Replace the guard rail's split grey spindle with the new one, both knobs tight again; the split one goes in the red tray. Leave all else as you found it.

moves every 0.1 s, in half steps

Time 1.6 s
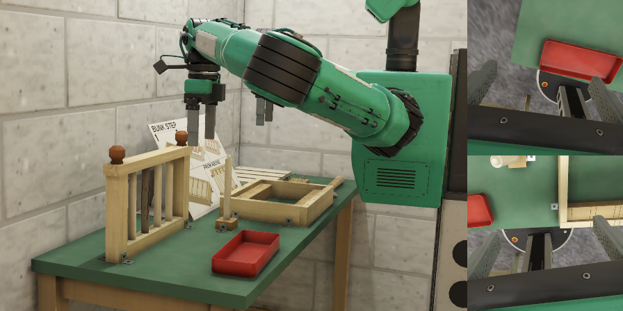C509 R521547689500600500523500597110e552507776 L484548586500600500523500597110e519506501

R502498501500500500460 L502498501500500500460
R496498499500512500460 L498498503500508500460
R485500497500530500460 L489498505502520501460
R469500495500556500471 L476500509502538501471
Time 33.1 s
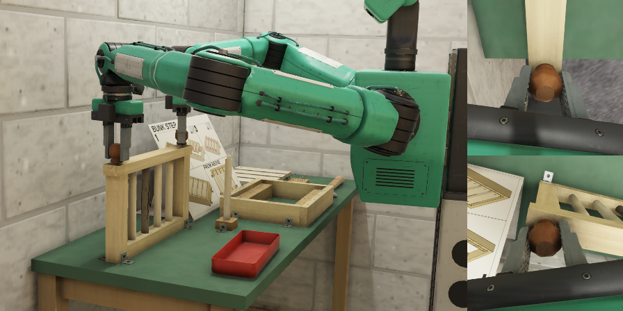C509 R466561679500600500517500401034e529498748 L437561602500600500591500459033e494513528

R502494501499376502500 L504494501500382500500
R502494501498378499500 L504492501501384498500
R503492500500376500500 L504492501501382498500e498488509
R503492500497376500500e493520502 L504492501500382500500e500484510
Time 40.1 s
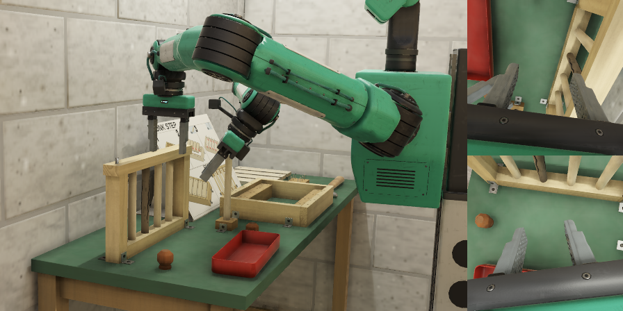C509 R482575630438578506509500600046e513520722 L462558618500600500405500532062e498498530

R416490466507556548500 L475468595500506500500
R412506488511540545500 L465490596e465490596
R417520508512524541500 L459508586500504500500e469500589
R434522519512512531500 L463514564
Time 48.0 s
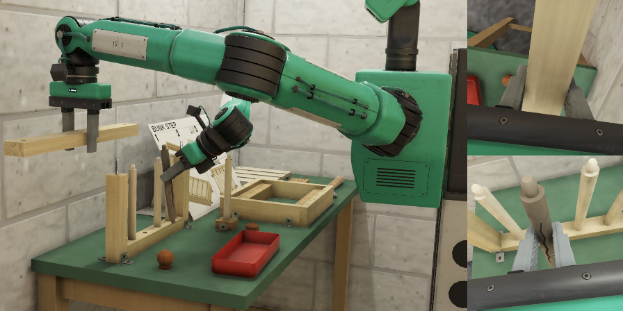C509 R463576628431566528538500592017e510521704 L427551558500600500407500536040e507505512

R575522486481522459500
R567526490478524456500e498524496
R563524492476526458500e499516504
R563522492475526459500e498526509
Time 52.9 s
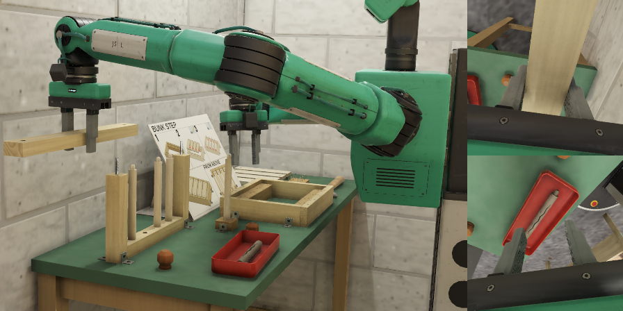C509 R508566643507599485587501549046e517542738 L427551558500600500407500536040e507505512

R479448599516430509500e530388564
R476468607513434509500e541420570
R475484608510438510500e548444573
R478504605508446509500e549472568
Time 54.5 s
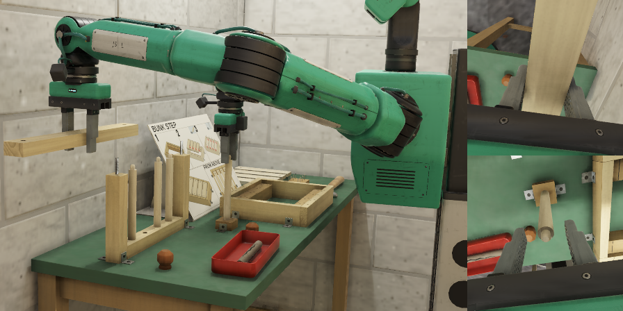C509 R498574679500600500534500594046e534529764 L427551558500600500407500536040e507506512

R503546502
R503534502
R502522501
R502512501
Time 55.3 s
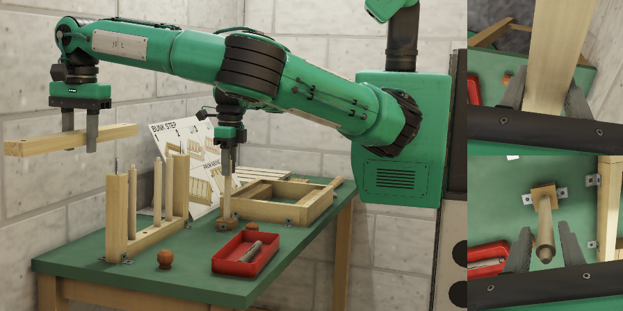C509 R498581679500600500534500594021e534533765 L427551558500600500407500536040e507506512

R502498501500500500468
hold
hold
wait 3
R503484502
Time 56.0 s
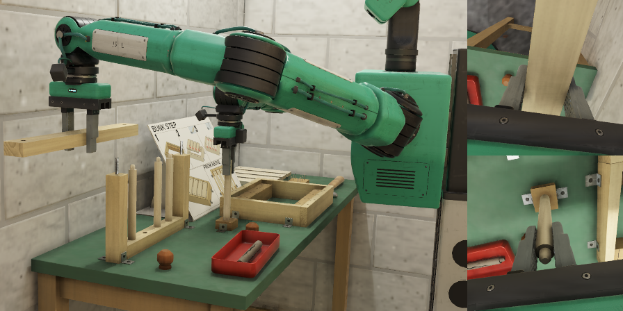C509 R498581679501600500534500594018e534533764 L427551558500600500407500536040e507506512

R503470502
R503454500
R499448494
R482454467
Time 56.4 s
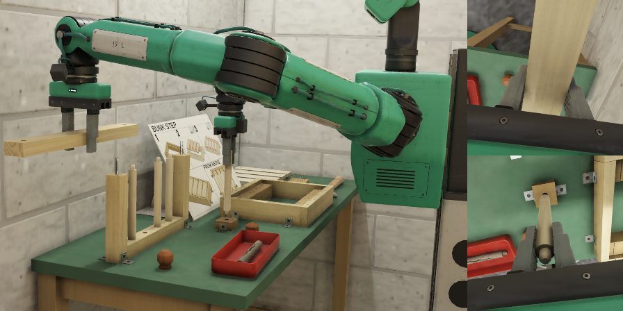C509 R498573678500600500534500594018e533529764 L427551558500600500407500536040e507506512

R465468437e452478440
R453482416e442482420
R449492408e442490410
R449500408e447496409
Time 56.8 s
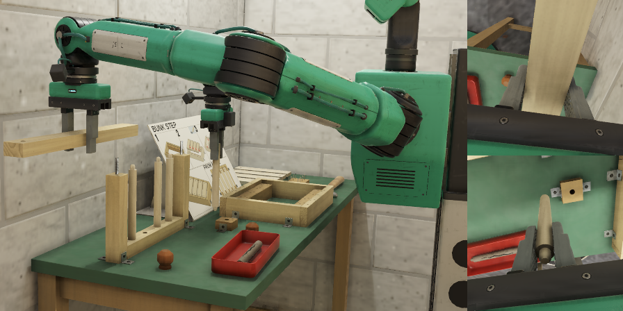C509 R489569662501600501534499594018e523525748 L427551558500600500407500536040e507506512

R449498408
R449496408
R449496408
R446498411
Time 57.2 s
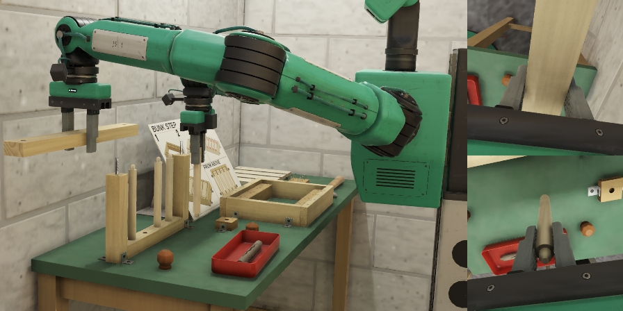C509 R479569645501600501534499594018e514524728 L427551558500600500407500536040e507506512

R439500418
R425504447
R411508479
R418508504
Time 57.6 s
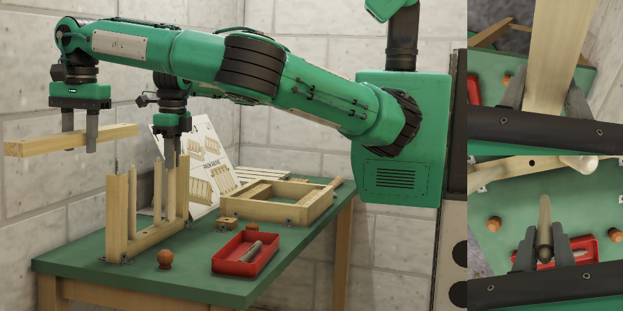C509 R462570630501600500534499594018e510524710 L427551558500600500407500536040e507505512

R434506516
R451504519
R467502515
R483500510500500503500
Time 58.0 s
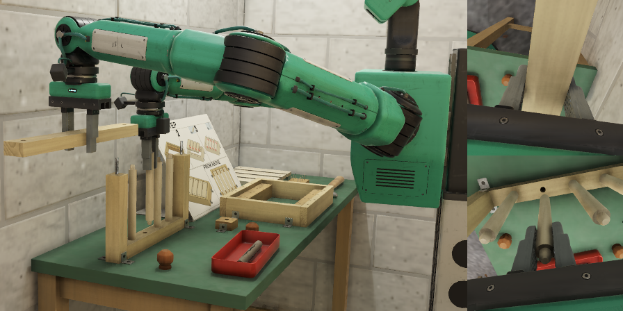C509 R451571632501600500534500594018e509524705 L427551558500600500407500536040e507505512

hold
R500498503
hold
hold
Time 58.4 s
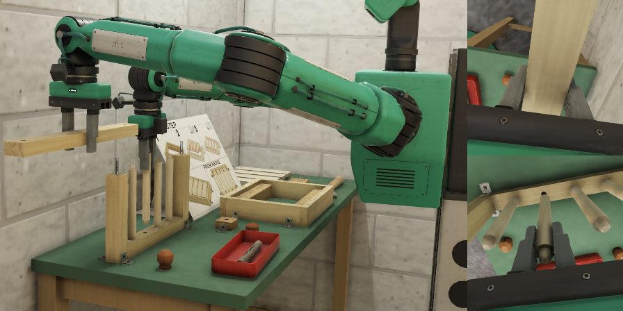C509 R449571633500600500534500594018e509524704 L427551558500600500407500536040e508505512

R502508501
R500518500
R500522500
R502520501
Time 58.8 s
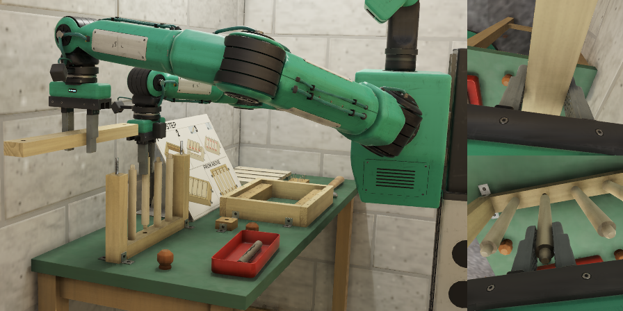C509 R449574632500600500534500594018e509526704 L427551558500600500407500536040e507505512

R502518501
R503518502
R503516502
R503516502
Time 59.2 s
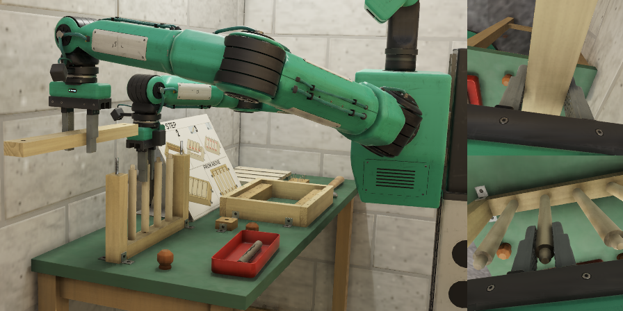C509 R449579632500600500534500594018e509528704 L427551558500600500407500536040e507505512

hold
hold
hold
R502504501500500500526
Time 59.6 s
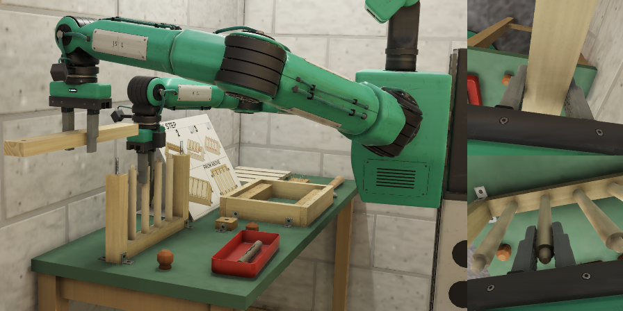C509 R449579632500600500534500594018e509529704 L427551558500600500407500536040e507505512

hold
hold
hold
R506492502
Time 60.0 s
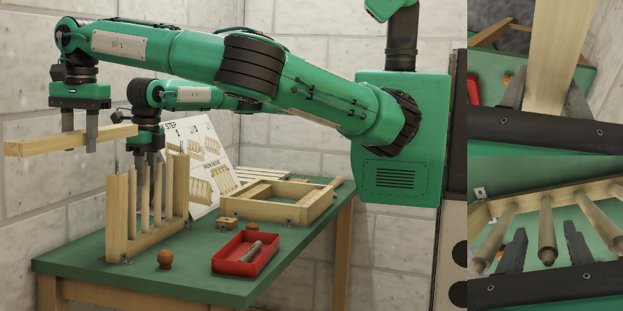C509 R449580632500600500534500594044e509529704 L427551558500600500407500536040e507506512

R503476502
R503456502
R504430501
R510416503500496500500
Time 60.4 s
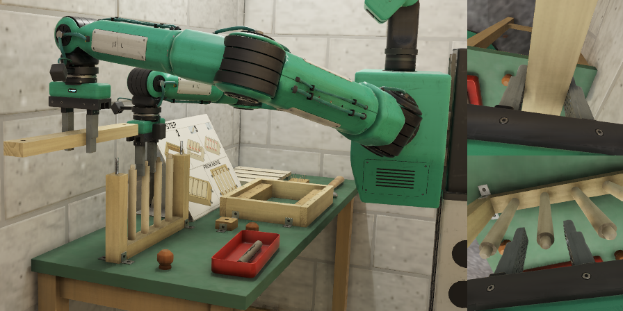C509 R449572632500600500534500594044e509525704 L427551558500600500407500536040e507505512

R543430512500482500500
R578458522500466500500
R599482531498454499500
R604494531498450499500 L505496506
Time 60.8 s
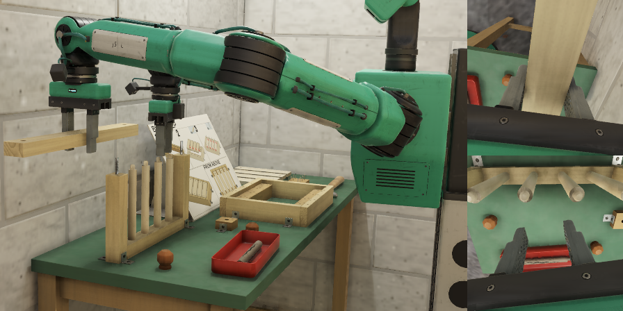C509 R462562636499600500514500599044e511520715 L427551558500600500407500536040e507505512

R608502529498450499500 L509498519
R609508530501450498508 L514498538
R605518532501448498500 L522500568
R601530535500448497500 L530500591e480490530
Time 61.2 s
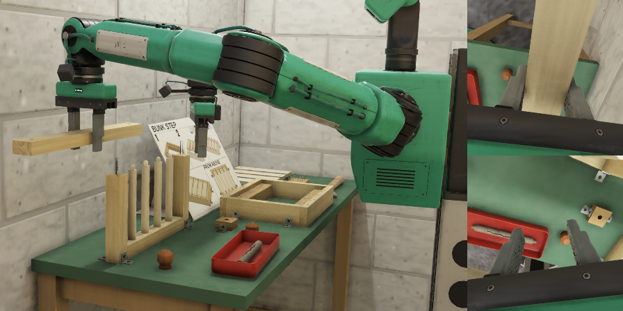C509 R483564643499600500477499597052e515522730 L429551566500600500406500535040e506505514

R594544537500448497500 L534502602e478484536
R590554539500448497500 L535500605
R586562538501448498500 L535500605
R582566538501452498500 L533502604
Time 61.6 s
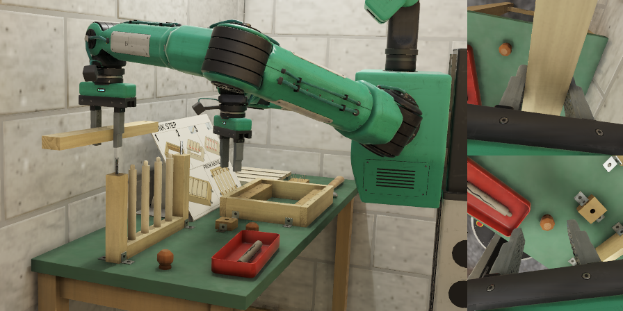C509 R502575651499600500443500582052e519530742 L435552587500600499406500535040e501502522

R574574534500456497500 L534502602e473484554
R562580531498462499500 L534502602
R543590522500474500500 L535500605
R526590512500486500500 L535502605
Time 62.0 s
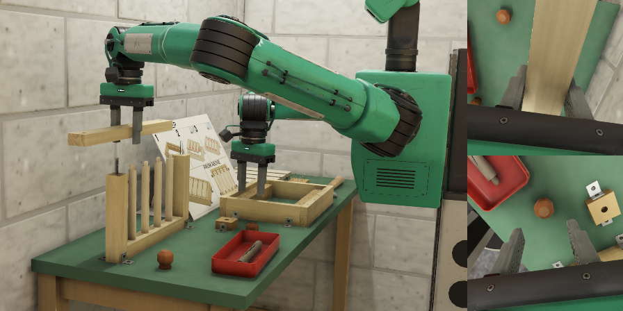C509 R514592657500600500423500564052e523540749 L442553609500600499406500535040e496499533

R514574505 L533502604e472490571
R506550502500498500500 L533502601e476488574
R504524501 L533502596e478490573
L532506588e482494569
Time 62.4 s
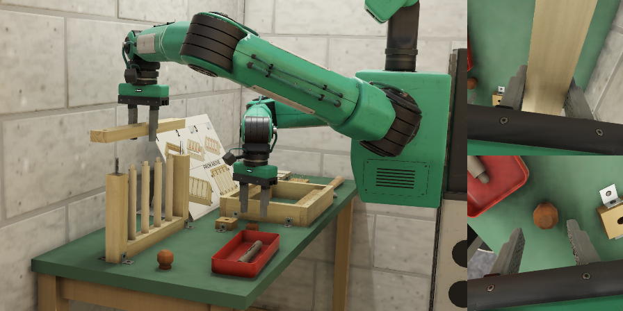C509 R515604657500600500421500562052e524547750 L448554630500600499406500535040e491497548

R502498501 L524518565
L516532542
L509534522
L505528506
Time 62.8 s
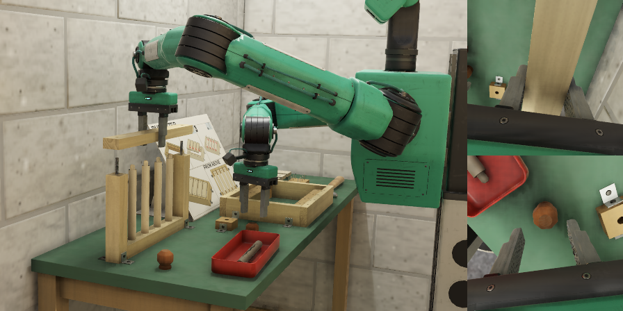C509 R515604658500600500421500562052e524547750 L451559640500600499406500535040e488498556

L504514501
hold
hold
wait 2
L501498498
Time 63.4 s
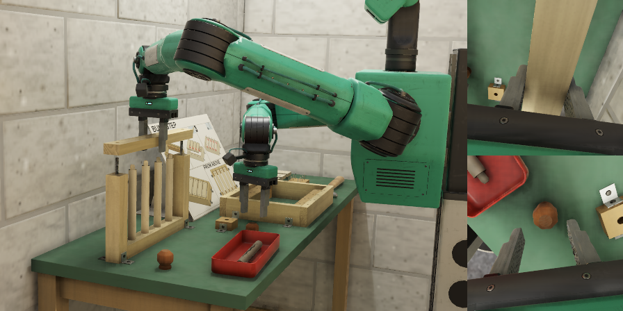C509 R515604657500600500421500562052e524547750 L451562641500600500407500536040e487499556

R501500498 L500498497
hold
hold
hold
L504500501
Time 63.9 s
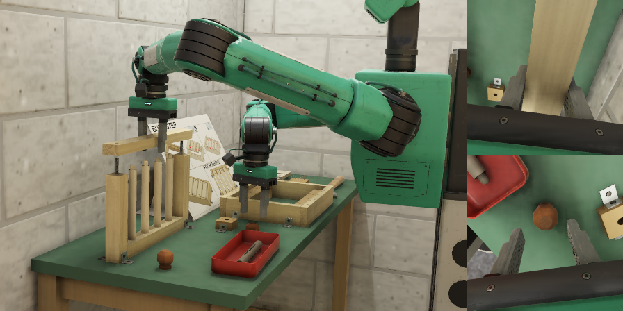C509 R515604657500600500421500562052e524547750 L451562640500600500407500535040e487499555

L504506501
L503510500
L503510500
L503510500
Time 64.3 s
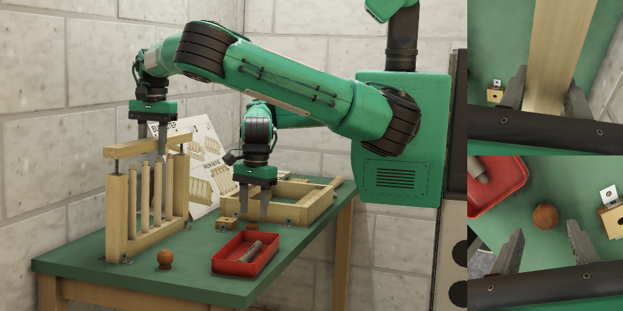C509 R515604657500600500421500562052e524547750 L451564640500600500407500536040e487500555

L503508500
L503504500
hold
hold
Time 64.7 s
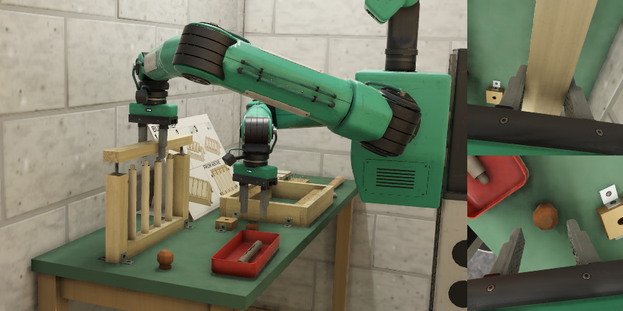C509 R515604657500600500421500562052e524547750 L451566640500600500406500535040e487501555

hold
L503508500
L503520500
L503526500e495512504
L502522501e496508505
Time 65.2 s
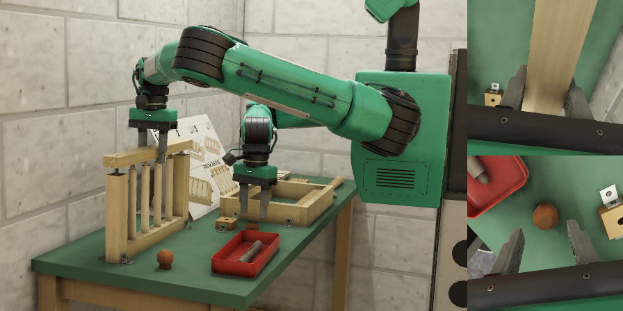C509 R515604657500600500421500562052e524547750 L451570640500600500406500535040e486503555

L503518500e496508505
L503516500
L503508500
L503502500500500500522
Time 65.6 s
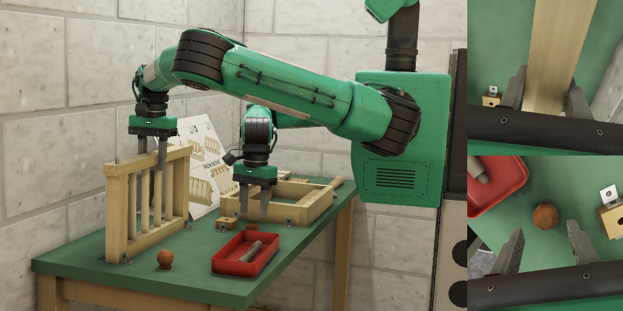C509 R515604657500600500421500562052e524547750 L451573640500600500406500535040e486504555

hold
L502500501
hold
hold
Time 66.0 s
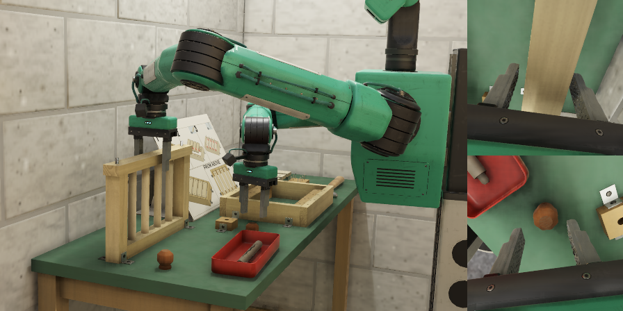C509 R515604657500600500421500562052e524547750 L451574640500600500406500535062e486504555

hold
L503476500
L503450500
L503422500
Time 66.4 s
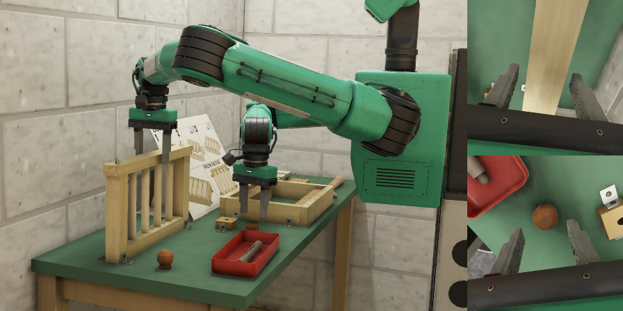C509 R515604657500600500421500562052e524547750 L451567640500600500407500536062e486502555

L506412495e514462498
L521420468500496500500
L539444437500494500500
L551474411500494500500
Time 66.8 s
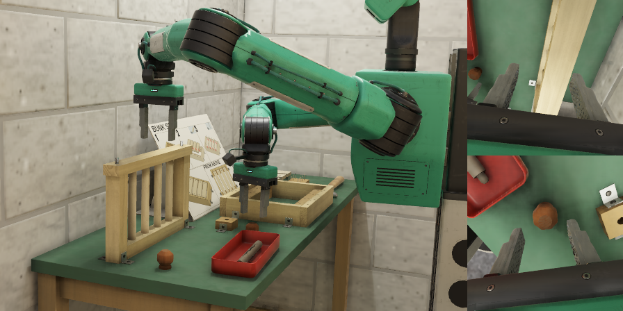C509 R515604657500600500421500562052e524547750 L456553632500600500406500533062e491495548

L552496399500494500490
L543522398500494500500e537516406
L531544401498492499500e536526410
L517560409498492499500e531536424
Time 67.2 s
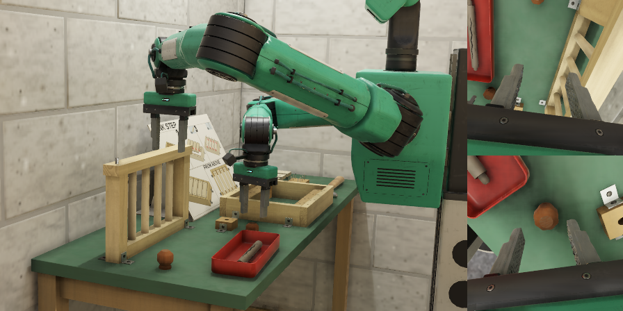C509 R515604657500600500421500562052e524547750 L464559611499600500404499528052e499498527

L510572415498494499500
L506582425500494500500
L504588434
L504598451498496499500
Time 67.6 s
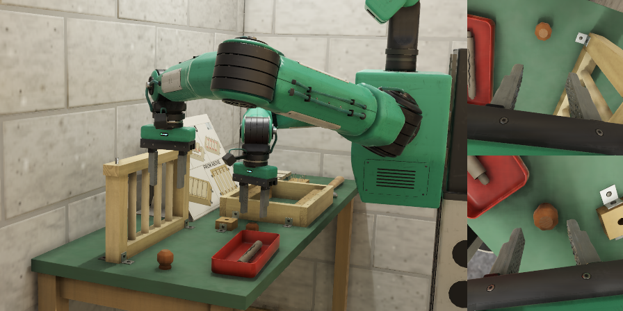C509 R515604657500600500421500562052e524547750 L465577595500600500403500525052e505508514

L504604468e499538487
L503608485500498500500
L502602497
L503580500
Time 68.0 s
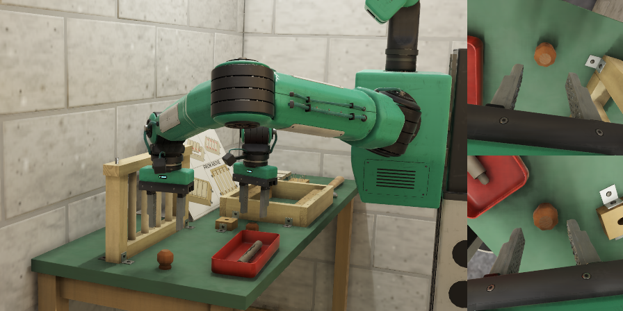C509 R515604657500600500421500562052e524547750 L465599592500600500403500524052e505517512

L502554501
L503524502
hold
hold
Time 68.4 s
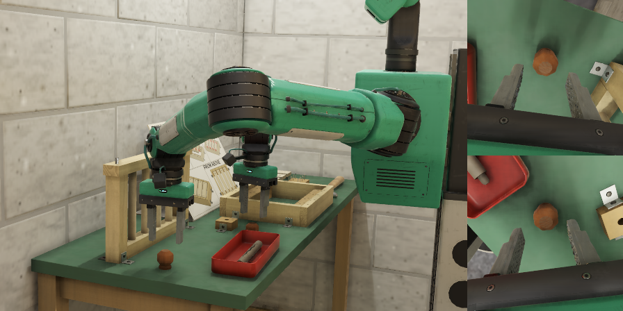C509 R515604657500600500421500562052e524547750 L465604592500600500403500524052e503520513

hold
R500520503 L500518500
R499540502 L500540500e489510512
R499554502 L502554501
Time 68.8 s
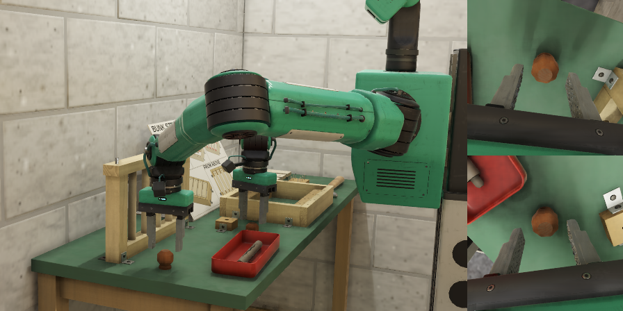C509 R515609657500600500421500562052e525550750 L465610592500600500403500524052e502521514

R502554501 L503552502
R504544501 L504542501
R504528501 L502528501
R502514501 L502514501
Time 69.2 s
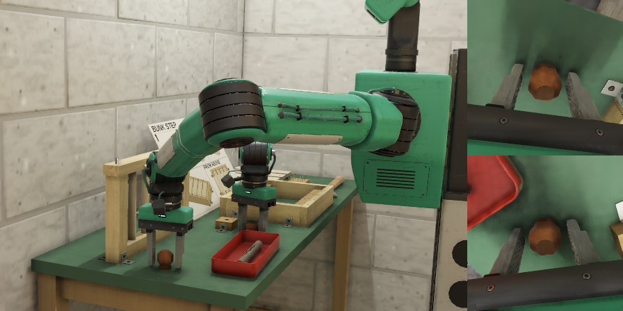C509 R515618657500600500421500562052e526555749 L465619592500600500403500524052e501525515

hold
hold
R502498501500500500460 L503496502500500500460
R502498501500500500460 L502496501500500500460
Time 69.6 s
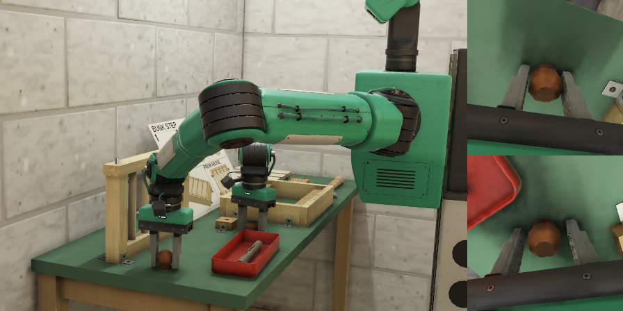C509 R515618657500600500421500562039e526555750 L465619592500600500403500524034e501525515

R502498501500500500460 L502498501500500500463
R504498501500500500466
hold
hold
R502498501
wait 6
L503498502
hold
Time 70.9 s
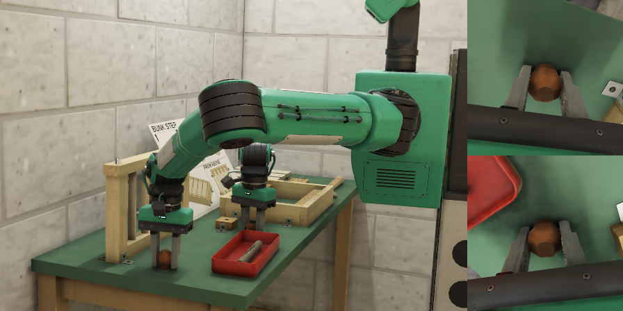C509 R515618657500600500421500562034e526555749 L465619592500600500403500524033e501525515

hold
hold
R502476501 L502482501
R502450501 L502462501
R502420501 L502436501e509474492
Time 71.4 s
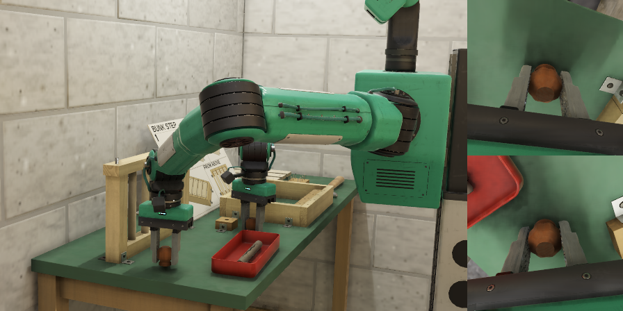C509 R515613657500600500421500562034e525552750 L465615592500600500403500524033e501524515

R502398501 L502418501e512464491
R502386501500504500500 L502406501e512462494
R502384501500506500500 L503402500e514468491
R503384500500510500500 L502402501e513468492
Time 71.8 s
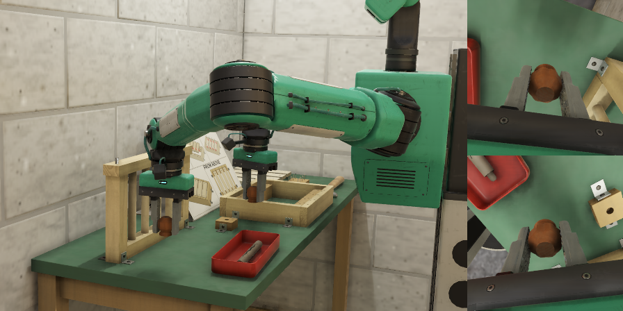C509 R515591657500600500423500564034e524540750 L465597592500600500403500523033e505517512

R503384500500512500500 L503404502e510464500
R499384502500514500500 L503402502
R491384506500516500500 L502400501
R471396516501516498500e508434503 L502402501
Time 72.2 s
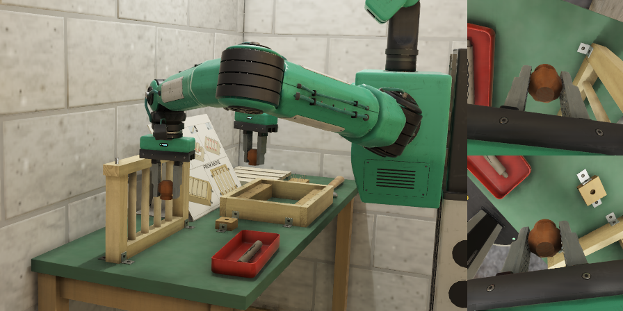C509 R514570657500600500428500570034e523526749 L465580592500600500403500524033e508510511

R448410527500516500500e519420511 L496404502
R426440537500514500500e519442514 L481410509
R407464546500514500500e513474512 L463416517
R398486551500512500500 L441438523
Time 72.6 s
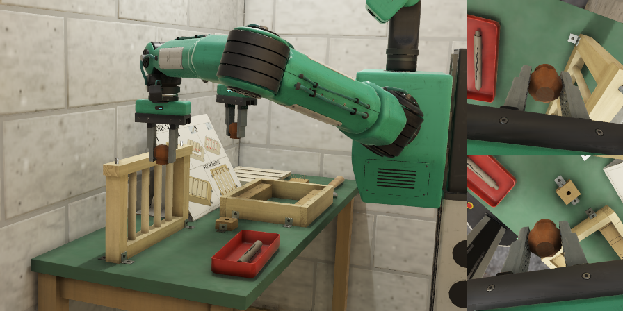C509 R499553664501600500437500578034e526514752 L461558594500600500403500524033e508503513

R395492552499512502500 L423458528
R396496550500512503500 L416478530e460484565
R400496548500510503500 L418488531
R412502542502508501500 L432500525
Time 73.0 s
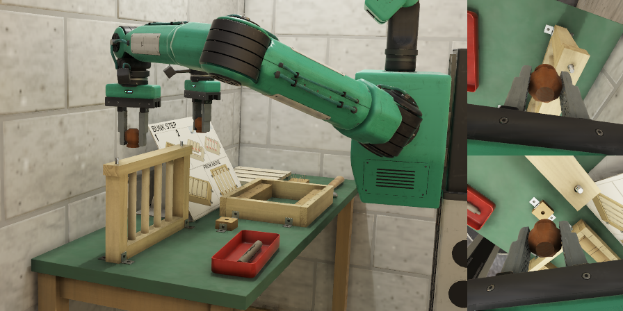C509 R479552673501600500443501582034e526516751 L446553599501600500403501523033e500499525

R428510534502508501500 L451512519
R455522521 L473522510
R483528510 L490526503
R498522503500500503500 L500516500
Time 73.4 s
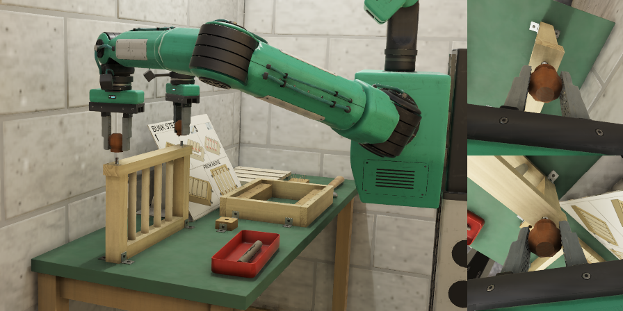C509 R466556679501600500447501585034e524518750 L436557602500600500403500523033e496502530

hold
hold
R504498501
R504500501
R504504501 L504504501
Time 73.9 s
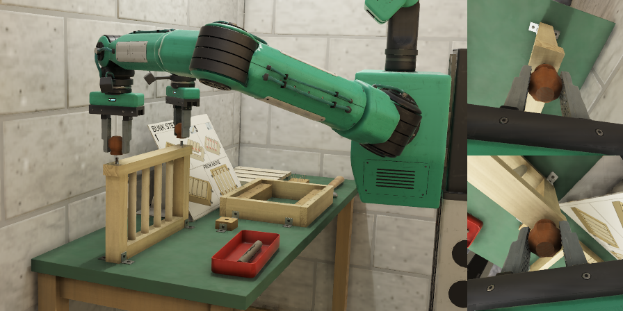C509 R466557679500600500447500585034e525519750 L436558601500600500403500523033e496502530

R504510501 L504508501
R504512501 L504512501
R503514502 L503514502
R503514502 L503514502
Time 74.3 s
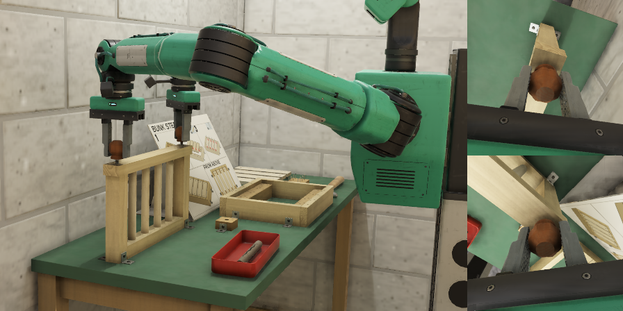C509 R466560679500600500447500585034e525520751 L437560602500600500403500523033e496503530

R503512500 L502510501
R504506501 L503506500
R504504501500504500500 L502504501499504502500
R504504501500530500500 L502504501499528502500e495502506
